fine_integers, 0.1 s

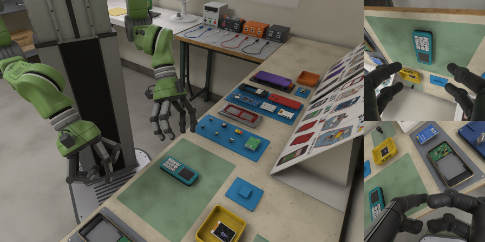R 451 -66 86, 60 26 -76, 0 -95 -33, 0, tips 0 0 147, 18 11 108, -18 11 109, -18 -11 108. L 403 147 107, 61 -9 -79, -30 90 -32, 70, tips 19 43 146, 18 -43 145, -18 -43 145, -18 43 145. Base. Camera 839 -85 543, -68 38 -63, 48 88 1
45095,-6560,8618,-26771,1483,-8922,0,30,0,14676,1842,1100,10845,-1842,1137,10857,-1842,-1096,10825,40343,14746,10691,-5205,24535,-2936,6970,1880,4274,14555,1842,-4295,14528,-1842,-4302,14535,-1842,4299,14545,0,0,0

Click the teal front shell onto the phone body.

done
